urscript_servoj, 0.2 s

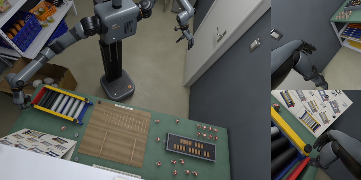R joints -25 56 47 54 76 -54 -35, 165 -854 107, 1 0 -100, 82 -57 1, 32, tips 17 22 124, 26 72 125, 6 71 124, -13 40 66. L joints 87 138 -96 128 -101 50 -139, 398 441 324, 0 0 -100, -90 -43 0, 96, tips 17 13 122, 29 -106 123, 6 -107 125, -18 -107 121. Torso joints 799. Base. Camera 856 -432 1178, -32 30 -90, 53 84 9
servoj([-0.4421, 0.9695, 0.8198, 0.9401, 1.3272, -0.9458, -0.6114]) # right
rq_move(169) # right
set_thumb([0.017, 0.022, 0.124]) # right
set_index([0.026, 0.072, 0.125]) # right
set_middle([0.006, 0.071, 0.124]) # right
set_ring([-0.013, 0.040, 0.066]) # right
servoj([1.5140, 2.4030, -1.6709, 2.2373, -1.7542, 0.8686, -2.4194]) # left
rq_move(0) # left
set_thumb([0.017, 0.013, 0.122]) # left
set_index([0.029, -0.106, 0.123]) # left
set_middle([0.006, -0.107, 0.125]) # left
set_ring([-0.018, -0.107, 0.121]) # left
set_torso([0.799])
set_base([0.000, 0.000, 0.0000])

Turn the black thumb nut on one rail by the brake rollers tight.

servoj([-0.4362, 0.9574, 0.7885, 1.0043, 1.2814, -0.9292, -0.5304]) # right
set_thumb([0.018, 0.022, 0.124]) # right
set_index([0.026, 0.071, 0.125]) # right
servoj([1.5122, 2.4213, -1.6733, 2.2420, -1.7462, 0.8622, -2.4354]) # left
